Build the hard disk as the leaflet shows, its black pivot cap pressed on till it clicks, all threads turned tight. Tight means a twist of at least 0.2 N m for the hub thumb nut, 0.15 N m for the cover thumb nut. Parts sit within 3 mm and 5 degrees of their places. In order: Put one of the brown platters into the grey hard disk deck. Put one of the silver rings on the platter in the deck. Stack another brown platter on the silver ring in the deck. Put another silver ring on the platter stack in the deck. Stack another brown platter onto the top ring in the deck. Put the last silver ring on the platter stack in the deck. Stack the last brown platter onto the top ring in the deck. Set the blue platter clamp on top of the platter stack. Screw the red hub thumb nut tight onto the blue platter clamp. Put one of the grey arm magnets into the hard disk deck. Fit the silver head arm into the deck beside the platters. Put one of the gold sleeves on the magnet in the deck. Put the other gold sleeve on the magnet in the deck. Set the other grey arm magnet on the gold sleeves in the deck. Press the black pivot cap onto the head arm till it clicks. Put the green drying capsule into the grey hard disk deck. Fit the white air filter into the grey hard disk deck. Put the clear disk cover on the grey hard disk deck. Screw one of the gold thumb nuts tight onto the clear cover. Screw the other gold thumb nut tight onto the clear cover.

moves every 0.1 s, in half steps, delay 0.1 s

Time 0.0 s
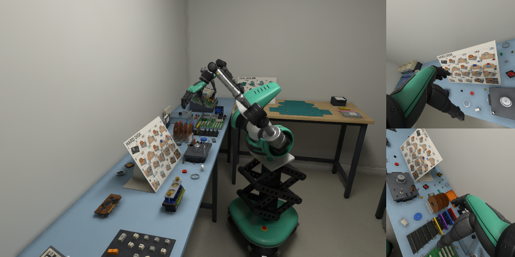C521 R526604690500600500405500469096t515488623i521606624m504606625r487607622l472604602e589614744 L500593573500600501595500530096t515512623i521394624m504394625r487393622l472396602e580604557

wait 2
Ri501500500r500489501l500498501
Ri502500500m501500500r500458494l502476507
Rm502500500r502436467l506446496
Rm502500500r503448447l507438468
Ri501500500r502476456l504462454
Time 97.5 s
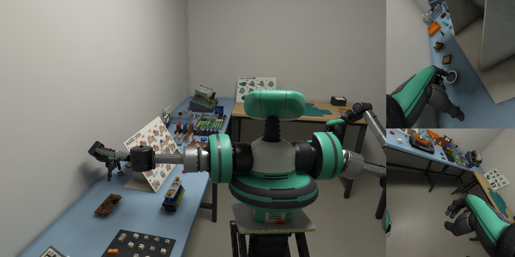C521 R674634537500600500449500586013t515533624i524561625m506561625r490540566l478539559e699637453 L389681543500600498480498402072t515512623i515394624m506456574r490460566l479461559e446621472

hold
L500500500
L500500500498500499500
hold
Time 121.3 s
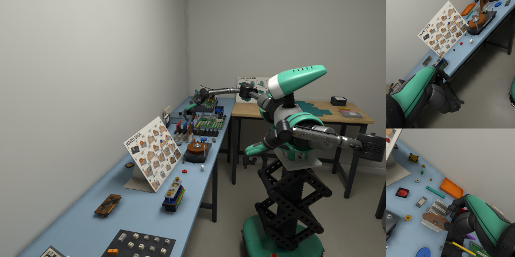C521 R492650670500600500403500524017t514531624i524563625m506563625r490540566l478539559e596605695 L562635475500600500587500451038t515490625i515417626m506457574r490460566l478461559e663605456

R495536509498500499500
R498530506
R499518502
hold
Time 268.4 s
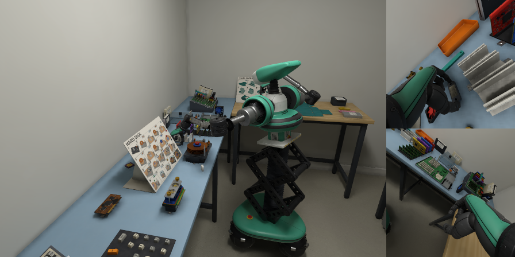C521 R653634772500600500403500524015t515526624i516568625m506544575r490540566l479539560e735629727 L468686652500600500596500472036t515489624i515420626m507456566r490459558l479460553e534626571

L510420495500530500500
L522400488500548500500m500499499r500498499l500499499
L539390480501560498500
L559396469501566498500
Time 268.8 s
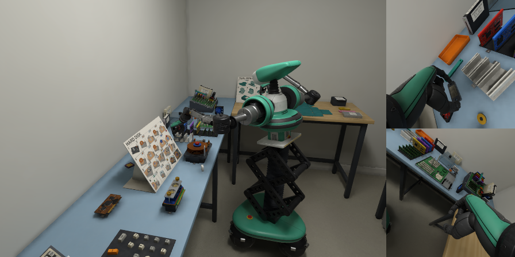C521 R653634772500600500403500524015t515526624i516568625m506544575r490540566l479539560e735629727 L471668650499600500585501448036t515489624i515421626m507456565r490458558l478459552e537620566

L578412460501568498500e560446444
L594438450501568498500e571452443
L605462445501568498500e578462446
L610488442501568498500e578472454
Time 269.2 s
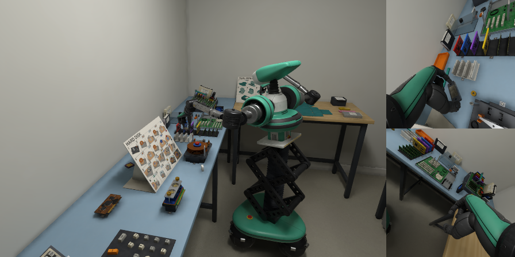C521 R653634772500600500403500524015t515526624i516568625m506544575r490540566l479539560e735629727 L489652641499600500550500413036t515489624i515421626m507455564r490457557l478459552e549609555

L610508442501568498500e576486460
L608526444501568496500e570498466
L603538447499566496500e557504475
L583544457499558496500e539508482
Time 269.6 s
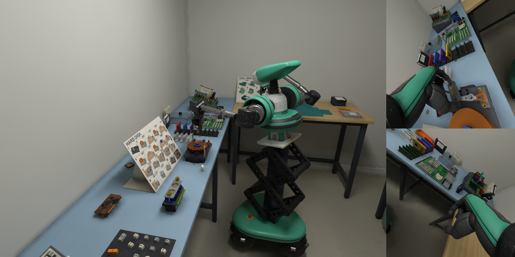C521 R653634772500600500403500524015t515526624i516568625m506544575r490540566l479539560e735629727 L512654629499600501503501400036t515489624i515421626m507455564r490457557l478459552e566605545

L558542471499544498500
L531532486499526498500
L510520495
hold
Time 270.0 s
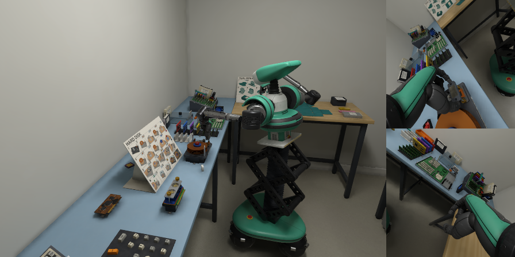C521 R653634772500600500403500524015t515526624i516568625m506544575r490540566l479539560e735629727 L522662623499600500476500403036t515489624i515421626m507455564r490457557l478459552e572606543

hold
hold
hold
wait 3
L502502501
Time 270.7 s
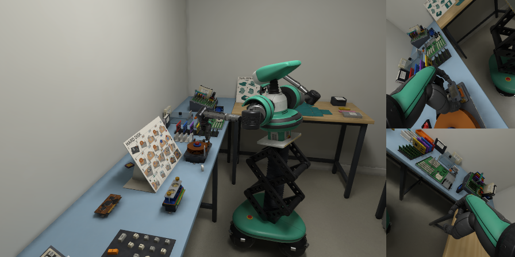C521 R653634772500600500403500524015t515526624i516568625m506544575r490540566l479539560e735629727 L522663623500600500476500403036t515489624i515421626m507455564r490457557l478459552e572606543

L502506501502500501500
L502510501
L500510500502500501500
L500510500
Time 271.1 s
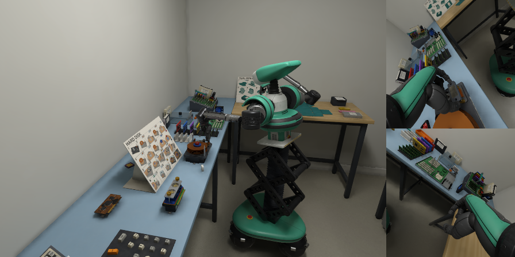C521 R653634772500600500403500524015t515526624i516568625m506544575r490540566l479539560e735629727 L522664623500600501476501403036t515489624i515421626m507455564r490457557l478459552e572606543

L500510500
L502508501
L502506501
L500504500
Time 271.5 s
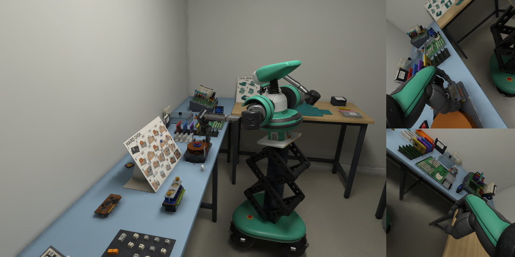C521 R653634772500600500403500524015t515526624i516568625m506544575r490540566l479539560e735629727 L522666624500600501476501403036t515489624i515421626m507455564r490457557l478459552e572606543

L500506500502500499500
L500508500
L500508500500500500500
L500510500
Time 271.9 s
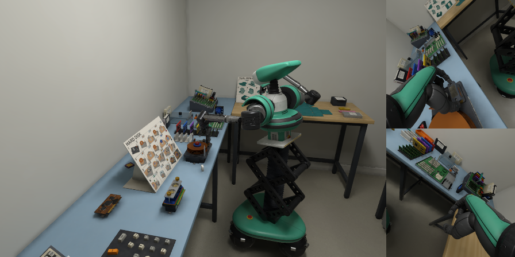C521 R653634772500600500403500524015t515526624i516568625m506544575r490540566l479539560e735629727 L522668624500600502476502403036t515489624i515421626m507455564r490457557l478459552e572607543

L500510500
L500508500
hold
hold
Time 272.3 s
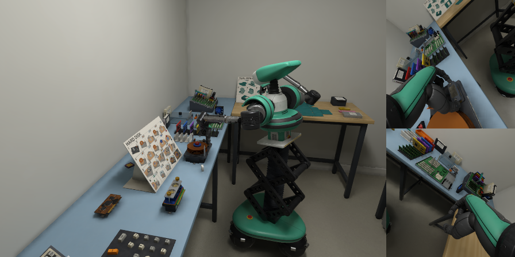C521 R653634772500600500403500524015t515526624i516568625m506544575r490540566l479539560e735629727 L522670624500600502476502403036t515489624i515421626m507455564r490457557l478459552e571607543

hold
Lt501494500i500506499
Lt500498500i500502500
Lt500501500i500499500
Lt500501500i500499500
Lt500502500i500498500
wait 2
L500496500t500499500i500498500m500501503r500501502l500501502
L500490500m500500506r500502504l501502503
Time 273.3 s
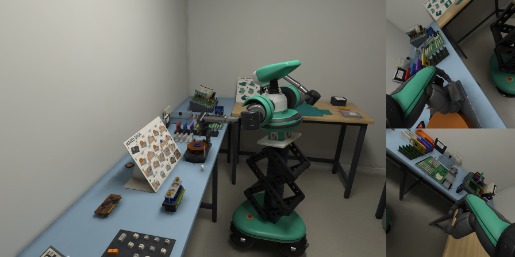C521 R653634772500600500403500524015t515526624i516568625m506544575r490540566l479539560e735629727 L522670624500600502476502403040t515492625i515418626m507455564r490457557l478459552e571607543

L500472500m500501507r500503504l500501502
L499454496m500500506r500503504l501502503
L486442475500492500500m500500504r500501503l501502503
L471442450500484500500
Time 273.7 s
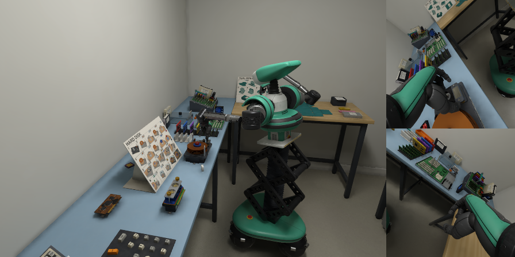C521 R653634772500600500403500524015t515526624i516568625m506544575r490540566l479539560e735629727 L522663623500600502476502403039t515491625i515416626m507456572r490461562l479461555e572606543

L458454423500480500500r500500502l500500502
L449470404498476499500m500500501r500500502
L445486397498474499500
L443496396498476499500r500499501l500499501
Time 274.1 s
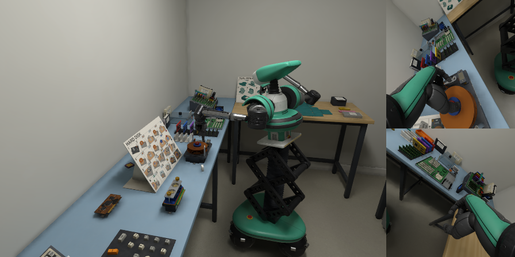C521 R653634772500600500403500524015t515526624i516568625m506544575r490540566l479539560e735629727 L513654605500600502493502400039t515491625i515416626m506456574r490461565l479462558e579605541

L443504396498476499500r500499501
L443510396498474499500l500499501
L443516396498474499500
L445520397498476499500
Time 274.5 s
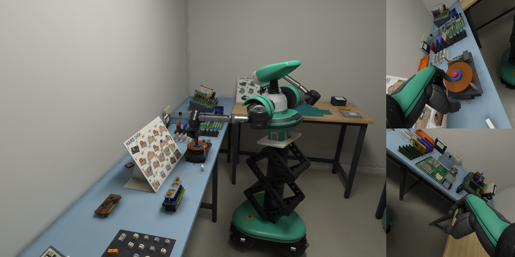C521 R653634772500600500403500524015t515526624i516568625m506544575r490540566l479539560e735629727 L500655583500600502511502401039t515491625i515416626m506456574r490460566l478461559e581606540

L445524397498476501500
L444530398498476501500
L445536401498474501500
L447542401498474501500
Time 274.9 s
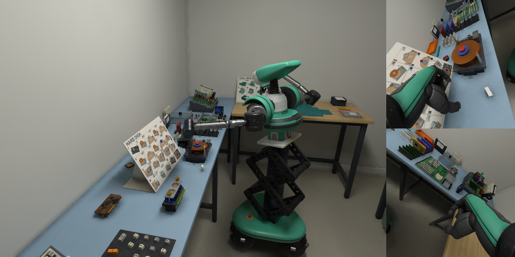C521 R653634772500600500403500524015t515526624i516568625m506544575r490540566l479539560e735629727 L489661561500600502529502404039t515491625i515416626m506456574r490460566l478461559e575608541

L448550406496476501500
L452556415496476501500
L464558438498480501500
L476554460498484501500
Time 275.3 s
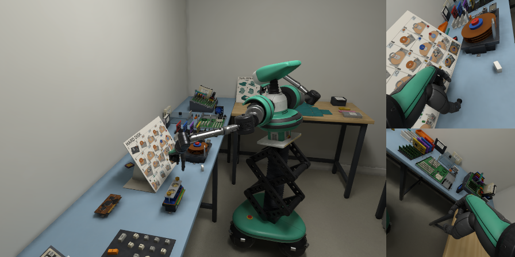C521 R653634772500600500403500524015t515526624i516568625m506544575r490540566l479539560e735629727 L478672542500600501546501411039t515491625i515416626m506456574r490460566l478461559e565613545

L489536482
L495520494
hold
hold
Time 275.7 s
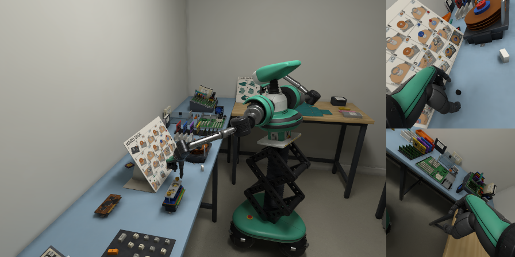C521 R653634772500600500403500524015t515526624i516568625m506544575r490540566l479539560e735629727 L476679538500600500551500414039t515491625i515416626m506456574r490460566l478461559e560616547

hold
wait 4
L499504502t500495500i500505500
L499510502500498500500t500489500i500510500
L498512501t500489500i500511500
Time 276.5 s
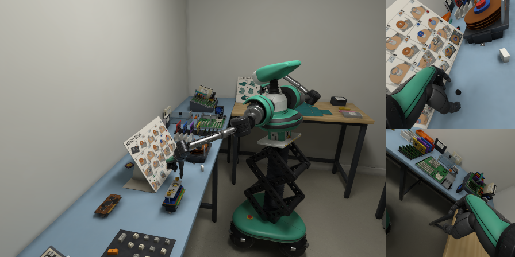C521 R653634772500600500403500524015t515526624i516568625m506544575r490540566l479539560e735629727 L476679538500600500551500414038t515490625i515417626m506456574r490460566l478461559e560617547

L498512501t500490500i500511500
L498512501t500496500i500506500
L498512501t500497500i500504500
L498514501t500501500i500502500
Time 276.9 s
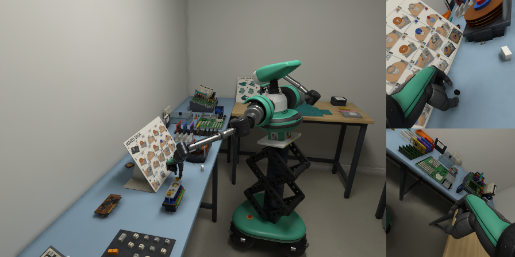C521 R653634772500600500403500524015t515526624i516568625m506544575r490540566l479539560e735629727 L476682538500600500551500414020t515478625i515430626m507456574r490460566l478461559e560617547

L500518500t501495499i501506499m500500499r500500499l501500499
L500520500t500498500i500501500m499500500r500499500l501500500
L500520500t500498500r500500501
L500514500m500500501r500500501
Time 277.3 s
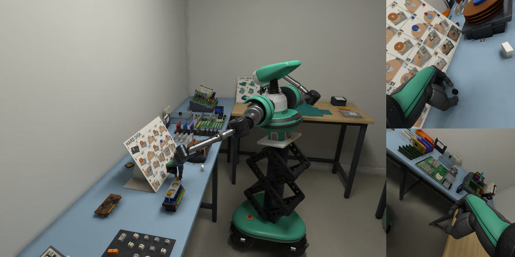C521 R653634772500600500403500524015t515526624i516568625m506544575r490540566l479539560e735629727 L475685539500600500551500414015t515475624i516434625m506456574r490460566l479461559e559619548

hold
L501504498499500498500i499498500
Li499497500
hold
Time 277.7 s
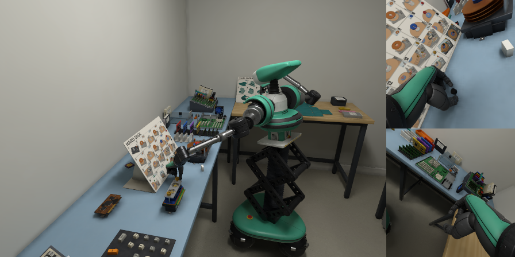C521 R653634772500600500403500524015t515526624i516568625m506544575r490540566l479539560e735629727 L475687539500600500551500414016t515475624i515433625m506456574r490460566l479461559e558619548

L500504500t500497500i500502500
Lt500494500i500503500
Li500504500
Lt500495500i500504500
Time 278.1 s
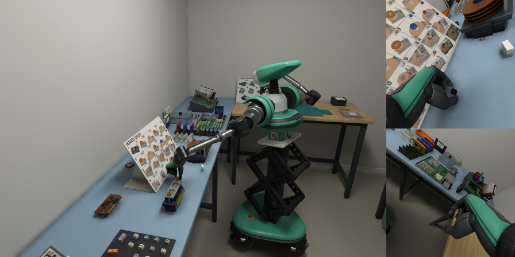C521 R653634772500600500403500524015t515526624i516568625m506544575r490540566l479539560e735629727 L475687539500600500551500414013t515473624i515434625m506456575r490460566l479461559e558619548

Lt500495500i500504500
Lt500495500i501505500
Lt500495500i501505500
Lt500495500i501506500
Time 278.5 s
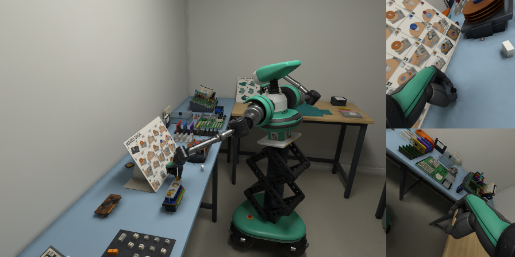C521 R653634772500600500403500524015t515526624i516568625m506544575r490540566l479539560e735629727 L475687539500600500551500414006t515467625i515436626m506456575r490460566l479461559e558619548

Lt500497500i501507500
Lt500497498i501506498m500500499r500500499
Lt500493497i501510496m500500497r500500497l500500498
hold
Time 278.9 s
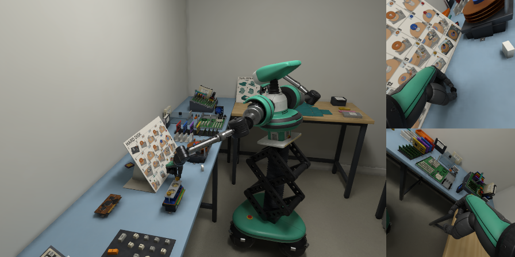C521 R653634772500600500403500524015t515526624i516568625m506544575r490540566l479539560e735629727 L475686539500600500551500414003t515465625i515437627m506456574r490460566l479461559e558619548

Lt501491498m500500497r500500497l500500497
Li501509498m500500497r500500497
Lm500500497r500500497l500500498
Lm500500497r500500497l500500498
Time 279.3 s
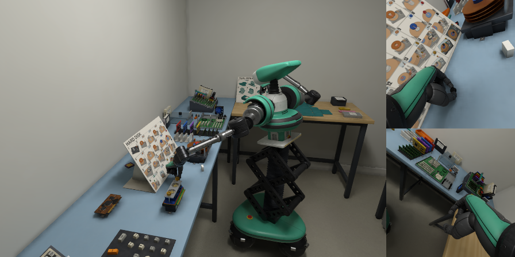C521 R653634772500600500403500524015t515526624i516568625m506544575r490540566l479539560e735629727 L475687539500600500551500414002t515464624i515438625m507456571r490460563l479461556e558619548

hold
L501502498m500500497r500499498l500499498
L501490498
L501474502
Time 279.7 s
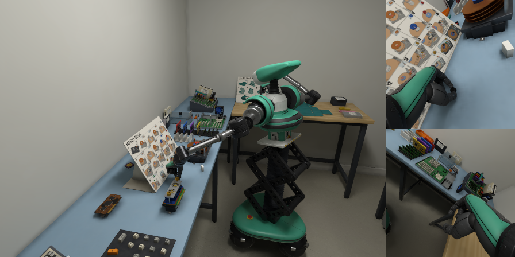C521 R653634772500600500403500524015t515526624i516568625m506544575r490540566l479539560e735629727 L475686539500600500551500414002t515464625i515438626m507456567r490460559l479460554e558619548

L506452514500504500500m500500498r499499498l500499499
L513434529500508500500
L524428555500514500500
L535430579500518500500
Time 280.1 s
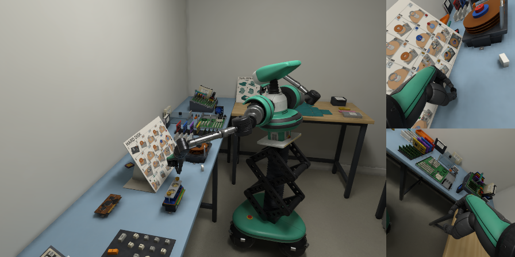C521 R653634772500600500403500524015t515526624i516568625m506544575r490540566l479539560e735629727 L477675543500600500548500412002t515464625i515438626m507456565r490459558l478459553e562616546

L544436594500520500500
L546444601502520499500
L547454605502520499500
L546460607502520499500
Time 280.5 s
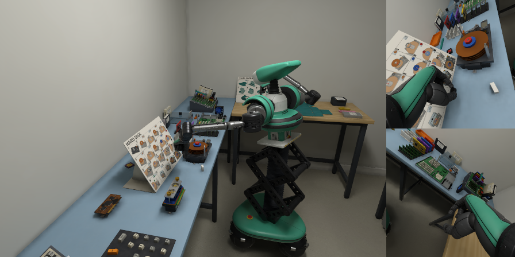C521 R653634772500600500403500524015t515526624i516568625m506544575r490540566l479539560e735629727 L486662563500600499534499406002t515464625i515438626m507456565r490458558l478459552e573610542

L548466608502520499500
L550472608502522499500
L551476611502522499500
L551482613502520499500
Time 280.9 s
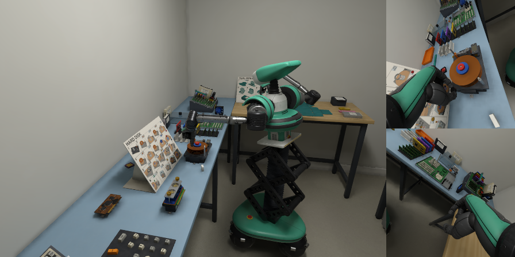C521 R653634772500600500403500524015t515526624i516568625m506544575r490540566l479539560e735629727 L497655586500600499519499402002t515464625i515438626m507456565r490458558l478459552e578607541

L549488612502520499500
L549494612502520499500
L549504612502520499500
L549516604502520499500
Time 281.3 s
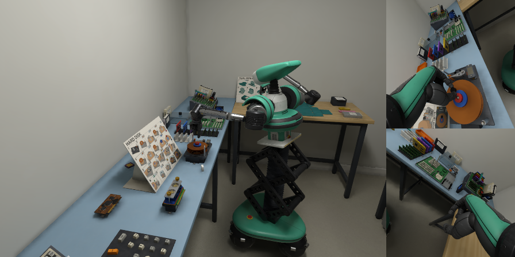C521 R653634772500600500403500524015t515526624i516568625m506544575r490540566l479539560e735629727 L508653610500600499505499400002t515464625i515438626m507456565r490458558l478459552e576606541

L537530580502518501500
L524538553500512500500
L512532524501506498500
L502518507502502501500
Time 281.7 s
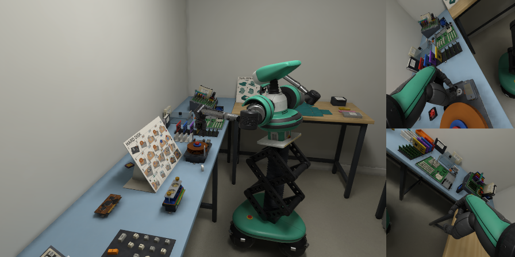C521 R653634772500600500403500524015t515526624i516568625m506544575r490540566l479539560e735629727 L515660625500600499493499400002t515464625i515438626m507456565r490458558l478459552e570607543

L500508500
hold
hold
hold
hold
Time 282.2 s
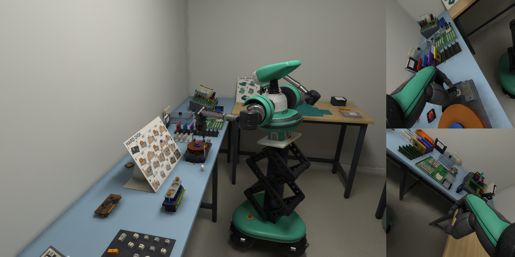C521 R653634772500600500403500524015t515526624i516568625m506544575r490540566l479539560e735629727 L515661625500600500493500400002t515464625i515438626m507456565r490458558l478459552e569607544

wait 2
L501500498
L499504496502500499500
L500508494
L499508496
L501508498
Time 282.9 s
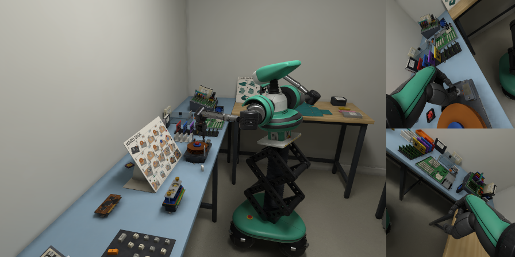C521 R653634772500600500403500524015t515526624i516568625m506544575r490540566l479539560e735629727 L515662625500600501493501400002t515464625i515438626m507456565r490458558l478459552e570607543

L502506499
L502506499
L500506500
L498508499
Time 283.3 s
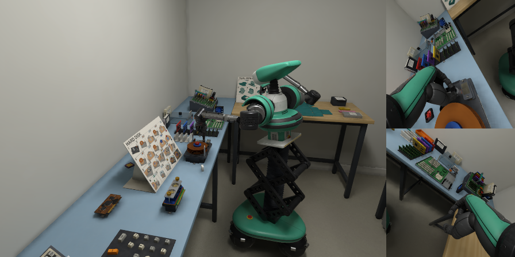C521 R653634772500600500403500524015t515526624i516568625m506544575r490540566l479539560e735629727 L515664624500600501493501400002t515464625i515438626m507456565r490458558l478459552e570607543

L500508500
L500508500
hold
hold
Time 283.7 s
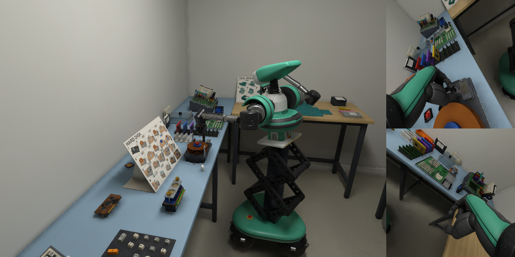C521 R653634772500600500403500524015t515526624i516568625m506544575r490540566l479539560e735629727 L515665624500600501493501400002t515464625i515438626m507456565r490458558l478459552e570607543

L500500500
hold
hold
hold
hold
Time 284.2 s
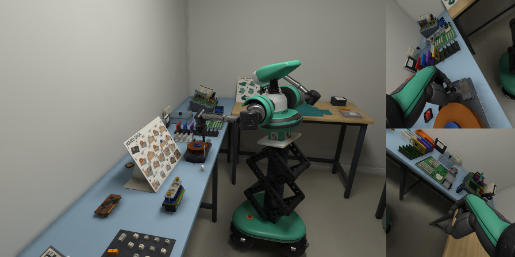C521 R653634772500600500403500524015t515526624i516568625m506544575r490540566l479539560e735629727 L515665624500600501493501400002t516464625i515438626m507456565r490458558l478459552e570607543

hold
Lt501496499i501504499
Lt499500500i500501500
Lt500501500i500499500
Lt500502500i500498500
Lt500502500i500498500
Lt500503500i499497500
Lt500506500i500496500m500501503r500500502l500501502
L500498500i500498499m500502504r500500504l500501504
Li500500499m500500507r500501503
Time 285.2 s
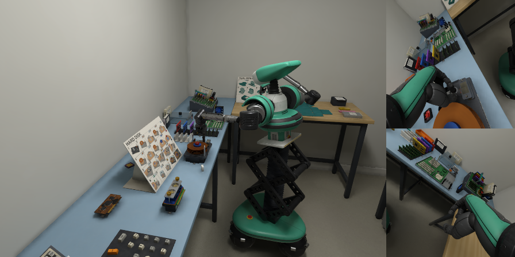C521 R653634772500600500403500524015t515526624i516568625m506544575r490540566l479539560e735629727 L515665624500600501493501400009t515469625i515434626m507456565r490459558l478459553e570607543

Lr500500502l501501505
Lm499499504r500500502l501501503
Lr500500502l501501503
L499492502m500500502r500500502
